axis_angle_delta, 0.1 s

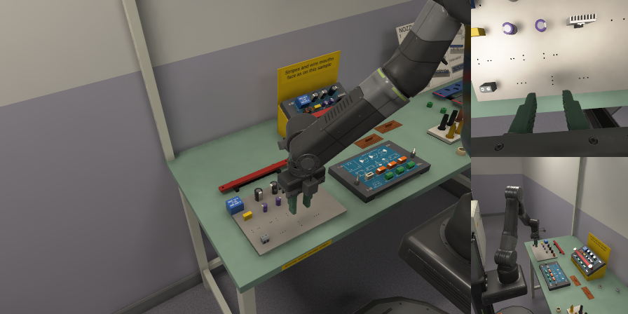R 348 307 77, 0 -1 -100, -1 -100 1, 34. Base. Camera -99 684 693, 72 -33 -61, -48 -88 -8

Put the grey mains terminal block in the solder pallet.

position: 0.2 5.4 -0.7; rotation: 1.00 0.08 0.05 0.4
base: 0.0 0.0 0.0
